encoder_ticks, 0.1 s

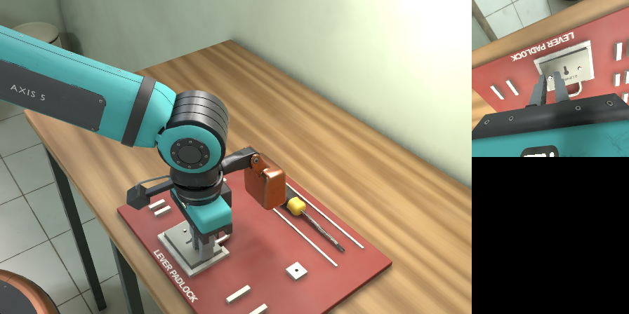R joints 49 0 112 0 67 -33, 435 -438 42, 0 0 -100, 28 96 0, 15. Camera 117 -820 641, 55 53 -64, 69 -72 0
2610,2053,3322,2045,2816,1672,15

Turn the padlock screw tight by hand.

2612,2053,3320,2051,2818,1246,15
